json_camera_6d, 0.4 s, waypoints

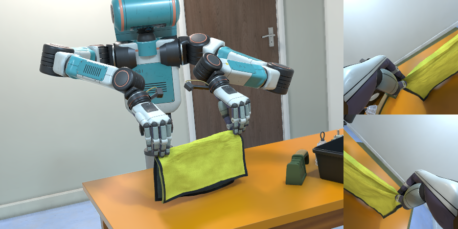R -20 95 1295, 17 98 8, 52 -2 -86, 0, tips 16 42 122, 17 58 122, 3 52 125, -13 48 120, -28 51 106. L 185 47 1426, 17 98 8, -52 2 86, 0, tips 16 -40 123, 21 -55 121, 7 -53 124, -12 -48 119, -28 -50 106. Camera 507, -10 -98 -20
{"right": {"position": [-0.020, 0.095, 1.295], "rotation": [0.840, -0.187, 0.510, 0.515, -0.019, -0.857], "gripper": 0.000, "thumb": [0.016, 0.042, 0.122], "index": [0.017, 0.058, 0.122], "middle": [0.003, 0.052, 0.125], "ring": [-0.013, 0.048, 0.120], "little": [-0.028, 0.051, 0.106]}, "left": {"position": [0.185, 0.047, 1.426], "rotation": [-0.839, 0.188, -0.510, -0.516, 0.019, 0.856], "gripper": 0.000, "thumb": [0.016, -0.040, 0.123], "index": [0.021, -0.055, 0.121], "middle": [0.007, -0.053, 0.124], "ring": [-0.012, -0.048, 0.119], "little": [-0.028, -0.050, 0.106]}}

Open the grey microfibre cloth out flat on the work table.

{"right": {"position": [0.005, 0.079, 1.248], "rotation": [0.821, -0.190, 0.539, 0.533, -0.086, -0.842], "gripper": 0.000, "thumb": [0.022, 0.080, 0.096], "index": [0.020, 0.039, 0.115], "middle": [0.005, 0.036, 0.116], "ring": [-0.013, 0.049, 0.120], "little": [-0.028, 0.051, 0.106]}, "left": {"position": [0.202, 0.030, 1.390], "rotation": [-0.820, 0.191, -0.539, -0.532, 0.090, 0.842], "gripper": 0.000, "thumb": [0.022, -0.080, 0.095], "index": [0.020, -0.032, 0.111], "middle": [0.005, -0.038, 0.116], "ring": [-0.012, -0.048, 0.119], "little": [-0.028, -0.050, 0.106]}}
